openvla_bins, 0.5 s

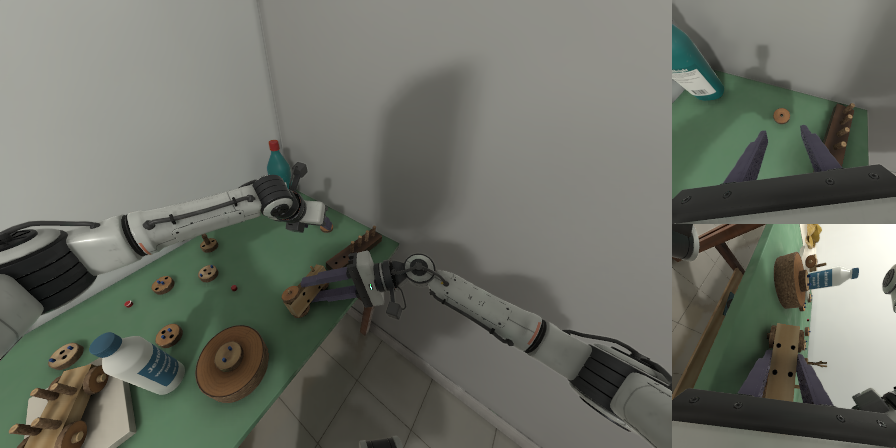R -61 161 551, -93 24 29, -35 -82 -45, 43. L -56 1 656, 24 20 95, 96 10 -26, 61. Base. Head -6 43. Camera 1257, 0 -73 -68

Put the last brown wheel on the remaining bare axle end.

128 128 128 128 128 128 65 145 104 176 142 127 148 121 128 128 128 128 128
